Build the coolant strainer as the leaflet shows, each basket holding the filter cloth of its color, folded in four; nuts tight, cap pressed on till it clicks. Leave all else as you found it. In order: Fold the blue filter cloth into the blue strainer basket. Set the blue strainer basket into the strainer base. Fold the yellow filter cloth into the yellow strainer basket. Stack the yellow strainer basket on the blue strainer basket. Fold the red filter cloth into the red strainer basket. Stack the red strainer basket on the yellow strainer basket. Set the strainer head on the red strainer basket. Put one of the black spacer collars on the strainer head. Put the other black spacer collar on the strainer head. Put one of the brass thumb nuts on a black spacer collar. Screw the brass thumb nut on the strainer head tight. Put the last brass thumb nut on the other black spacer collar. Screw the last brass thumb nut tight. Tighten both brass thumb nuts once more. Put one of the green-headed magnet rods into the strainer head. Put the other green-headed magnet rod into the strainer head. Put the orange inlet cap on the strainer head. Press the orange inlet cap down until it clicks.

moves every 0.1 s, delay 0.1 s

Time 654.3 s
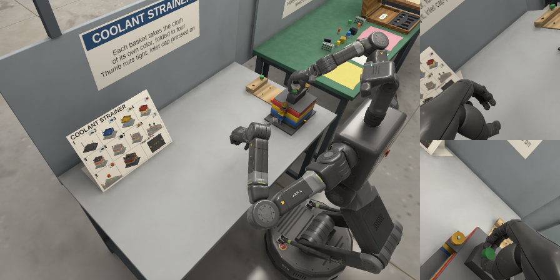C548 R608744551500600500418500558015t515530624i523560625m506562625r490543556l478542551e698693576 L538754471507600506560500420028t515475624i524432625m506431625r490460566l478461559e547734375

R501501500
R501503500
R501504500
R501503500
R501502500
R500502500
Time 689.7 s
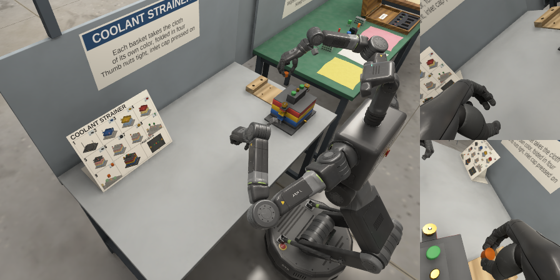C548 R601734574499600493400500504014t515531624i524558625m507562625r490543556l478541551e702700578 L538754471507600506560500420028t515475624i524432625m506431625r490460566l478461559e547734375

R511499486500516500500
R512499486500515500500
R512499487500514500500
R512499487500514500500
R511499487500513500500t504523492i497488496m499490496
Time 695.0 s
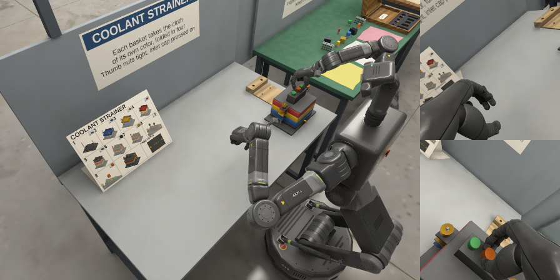C548 R614745557495600495418499558013t515531624i524557625m506562625r490543556l478541551e711698576 L538754471507600506560500420028t515475624i524432625m506431625r490460566l478461559e547734375

hold
hold
R500504501
R500505501e500498499
hold
hold
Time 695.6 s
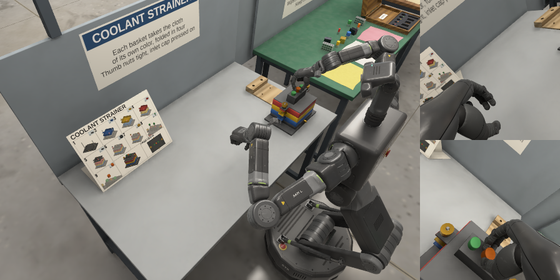C548 R614745557495600495418499558012t515532624i525557625m506562625r490543556l478541551e711698575 L538754471507600506560500420028t515475624i524432625m506431625r490460566l478461559e547734375

hold
R501506501
R501507500
hold
R500507501
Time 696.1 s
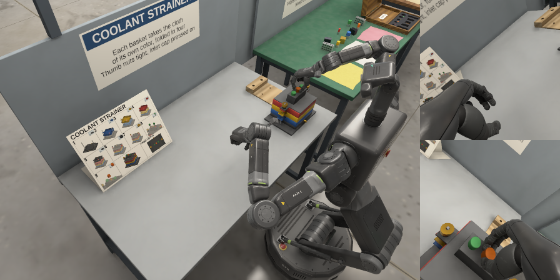C548 R615746557495600495418499558012t515532624i525556625m506562624r490543556l478541551e711698575 L538754471507600506560500420028t515475624i524432625m506431625r490460566l478461559e547734375

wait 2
R500504501
R500501501
R500500501i495484493
R500499501
R500498501
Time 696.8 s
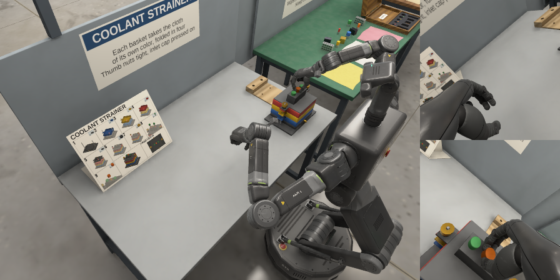C548 R614746557495600495418499557012t515532624i525557625m506562624r490543556l478541551e711698575 L538754471507600506560500420028t515475624i524432625m506431625r490460566l478461559e546734375

R500497501
Rt503522492i497487495m500490496
hold
Rt504525491i497486494m500489496
Rt504528489i497484493m500488495
Rt504530487m499487494
Rt502516495i498492497m500493497
R500499500t499500500i499501500m499500500
Rt500499500i499502500m500501500
Rt500499500i499502500m500502500
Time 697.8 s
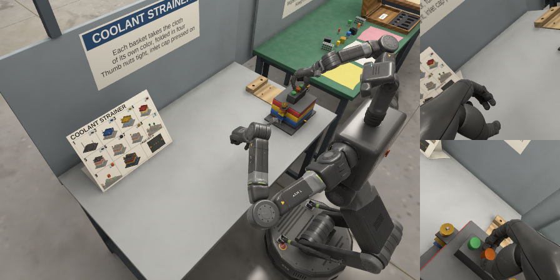C548 R614745557495600495418499558016t515530624i524558625m506562625r490543556l478541551e711697575 L538754471507600506560500420028t515475624i524432625m506431625r490460566l478461559e546734375

R501498500t500499500i500502500m500502500
R501496500t500498500i500503500m500503500
R501492500t500495500i500509500m500506500r500499504l500500502
R501488500m500504500l500499503
R500484500t500498500m500502500r500498507l501498506
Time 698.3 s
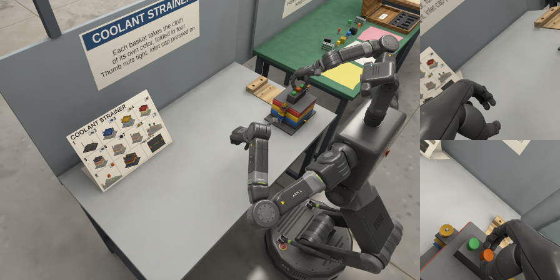C548 R614743558495600495418499558026t515526625i524565625m506568625r490542557l478541552e711697575 L538754471507600506560500420028t515475624i524432625m506431625r490460566l478461559e546734375

R500482500i500502500r500499504l500499503
R501483500t500501500r500500502
R501486500r500500502l500500502
R501491500
hold
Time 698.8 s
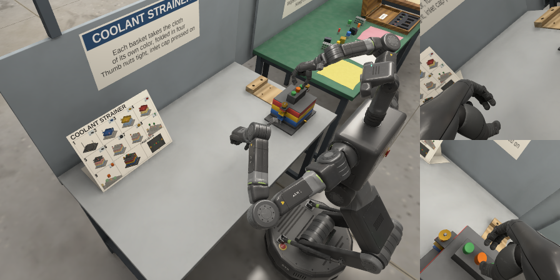C548 R614736557496600495418499558029t515525625i524568625m506568625r490541563l478540557e711695574 L538754471507600506560500420028t515475624i524432625m506431625r490460566l478461559e546734375

Rr500500502l500500502
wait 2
Rt505502500i500504501m500501500
Rt528514498i502523500m500513504r500499507l501500501
Rt547534485i503550491m500542503r498506532l500500516
Rt547552469i502560479m499570488r494546554l492522541
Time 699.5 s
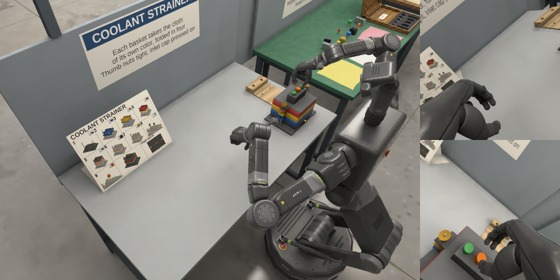C548 R615735557496600495418500558030t523528625i524575626m506571626r490540566l478540559e711694574 L538754471507600506560500420028t515475624i524432625m506431625r490460566l478461559e546734375

Rt522560457i501548476m498566476r491596531l483564537
Rt497549462i500528479m498543475r493597501l479580511
Rt486530476m499517486r498558483l487559490
Rt493511490i499501499m499504496l496522488
Rt497496503i493478518m499477515r500495504
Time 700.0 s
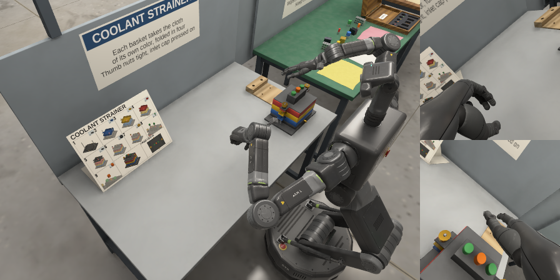C548 R615735557496600494418500558031t562599577i527641600m505650605r481639604l459614594e711694574 L538754471507600506560500420028t515475624i524432625m506431625r490460566l478461559e546734375

Rt495479512i490445529m499429518r503454517l503479512
Rt484465513i492419522m501401485r508412497l511440507
Rt471455504i497430508m502419458r509412461l517426479
Rt471461495i500459498m502461456r506447446l514445462
Rt479477495i501487498l509479464
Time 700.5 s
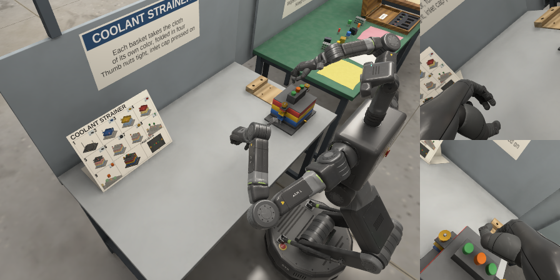C548 R615735557496600494418500558000t548578588i516577629m504563612r487572615l467576604e711694574 L538754471507600506560500420028t515475624i524432625m506431625r490460566l478461559e546734375

Rt489488496i500496499l504497484
Rt497496499i499501500m500500495r500500497l501499494
R500501501t497497498i500498500l500500496
R500503503t498498498i501496499l500501497
R501507504i500497499
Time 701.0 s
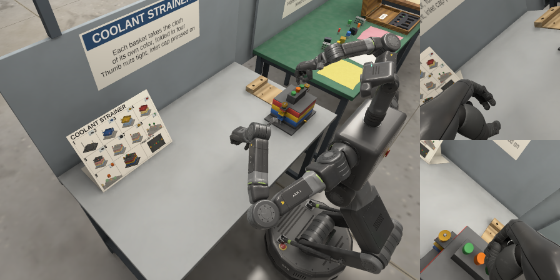C548 R615735557496600495418500558000t523546582i517552625m506544576r490540566l478538562e711694574 L538754471507600506560500420028t515475624i524432625m506431625r490460566l478461559e546734375

R501508504i500497499
R501509503
R501507501i500499500
R501505500
hold
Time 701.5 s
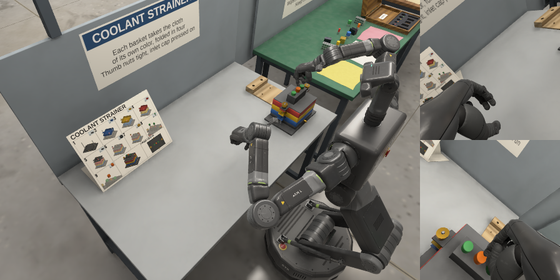C548 R615739559496600494418500558000t521544580i517548625m506544575r490540566l478539560e712696575 L538754471507600506560500420028t515475624i524432625m506431625r490460566l478461559e546734375

R500500500
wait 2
R501501500
R501503499
R501504499
R501504500
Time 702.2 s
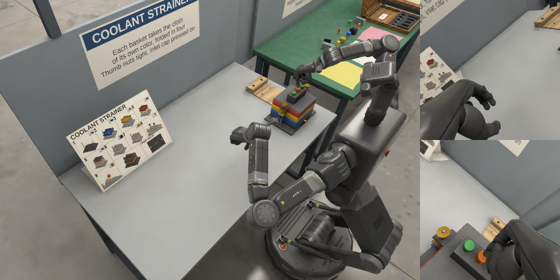C548 R615741559496600495418500558000t521544580i517547624m506544575r490540566l478539560e712697575 L538754471507600506560500420028t515475624i524432625m506431625r490460566l478461559e546734375

R501504500e501498499
R501504500i500501500
R501505500
R501506500
hold
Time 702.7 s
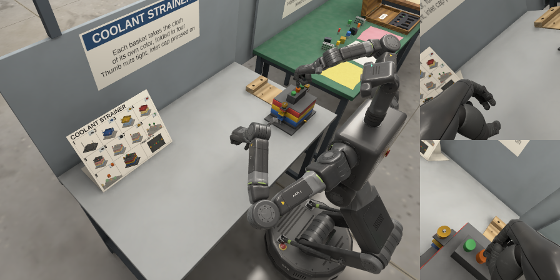C548 R615742559495600495418499558000t521544580i518546624m506544575r490540566l478539560e712697575 L538754471507600506560500420028t515475624i524432625m506431625r490460566l478461559e547734375

hold
R501507499
R501508499
R501510499
R502511499i499506502
R502511499i499507502
hold
Ri499505502
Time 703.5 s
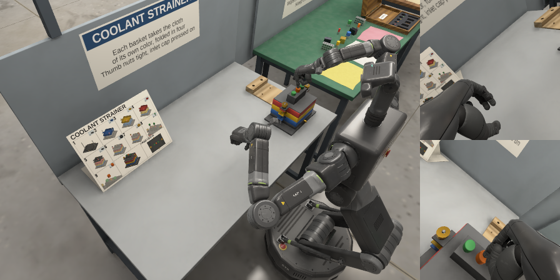C548 R614742559494600495418498558000t521543580i518545624m506544575r490540566l478539560e712697575 L538754471507600506560500420028t515475624i524432625m506431625r490460566l478461559e547734375

hold
hold
R502508499i499507502 Lt500506500i500495500m500495500
R502505499 Lt500511500i500489500m500489500
R502501499 Lt500516500i500484500m500484500
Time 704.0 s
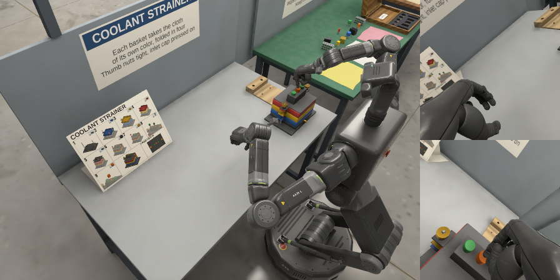C548 R614742559494600495418498558000t521544580i518546624m506544575r490540566l478539560e712697575 L538754471507600506560500420030t515475624i524431625m506431625r490460566l478461559e547734375

R501496500i499507502 Lt500518500i500483500m500483500
R500489500i499507502 Lt500519500i500482500m500482500
R501482501i500501500 Lt500519500i500482500m500482500
R504479505 Lt500517498i500486499m500483499
R508479510i501494499 Li500491499m500489500
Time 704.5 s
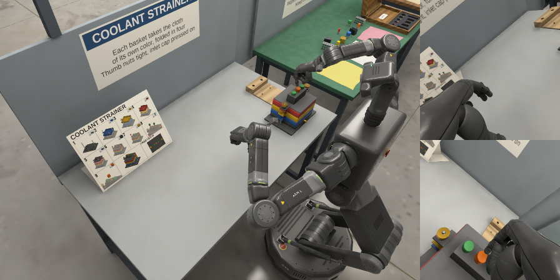C548 R615738559496600494418500558000t521544580i516554626m506544575r490540566l478539560e712696574 L538754471507600506560500420083t515502625i524404626m506405626r490460566l478461559e546734375

R511480515i500499500 Li500495499
R512481518i500498500
R514485520500499500500i500498499
R516489522500498499500e516505496
R518492525501496499500
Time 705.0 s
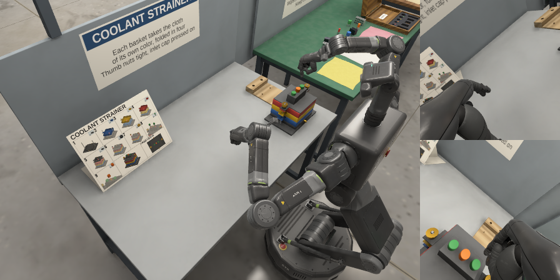C548 R620729566495600494418499557000t521544580i517550625m506544575r490540566l478539560e718697573 L538754471507600506560500420096t515512623i524395624m506394626r490460566l478461559e547734375

R521493529501495499500
R523494532501495500500
R525495534501495499500
R525496535502495499500
R525497534502495499500
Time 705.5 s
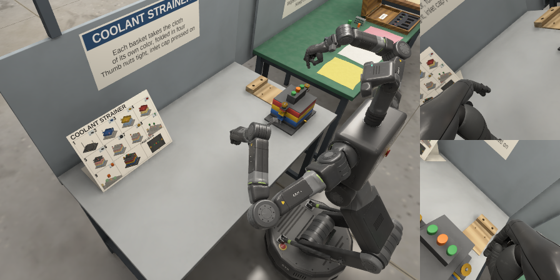C548 R630725580497600495414500551000t521544580i517548624m506544575r490540566l478539560e727703571 L538754471507600506560500420096t515512623i524395625m506394626r490460566l478461559e547734375

R524499532501495499500
R523500531501495499500
R521501529502495499500
R519502527502495499500
R518503524502496499500
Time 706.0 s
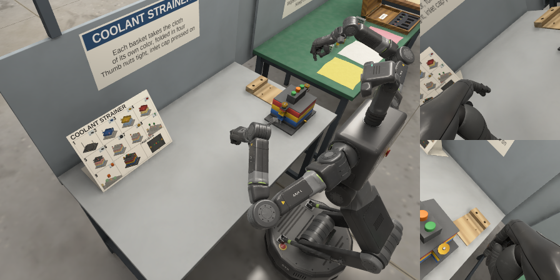C548 R642725596499600498410500543000t521544580i517548624m506544575r490540566l478539560e733709569 L538754471507600506560500420096t515512623i524395625m506394626r490460566l478461559e547734375

R517503523501496500500
R516503521501496500500
R514504519501497500500
R509503512
hold
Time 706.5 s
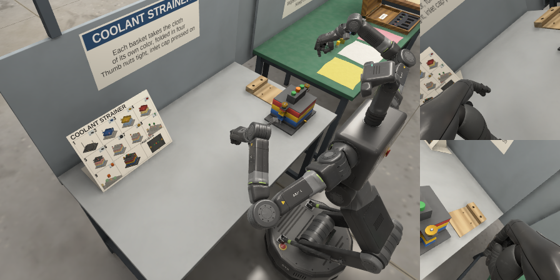C548 R651727607499600500407499537000t521544580i517548624m506544575r490540566l478539560e736712568 L538754471507600506560500420096t515512623i524395625m506394626r490460566l478461559e547734375

hold
hold
hold
hold
R499499499 L498500500
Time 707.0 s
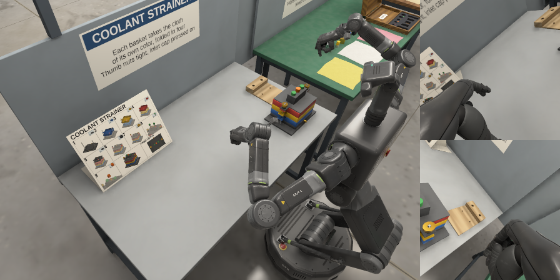C548 R652727608499600500407499537000t521544580i517548624m506544575r490540566l478539560e736713568 L538754471507600506560500420096t515512623i524395625m506394626r490460566l478461559e547734375

hold
L499500499
R499499500 L500500499
hold
hold
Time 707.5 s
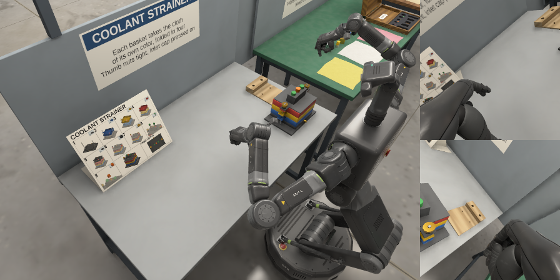C548 R651727608499600500407499537000t521544580i517548624m506544575r490540566l478539560e736713568 L538754471507600506560500420096t515512623i524395625m506394626r490460566l478461559e547733375

Rt500500501i500502501
Rt500500513i499514504m500500508r500499503
Rt498486535i500534505m499507528r499497519l501497510
Rt495459543i501542502m498534546r498519546l499506534
Rt495448530i504538498m498557541r497552552l495535548
Rt497456510i504529495m499548523r498567535l492564533
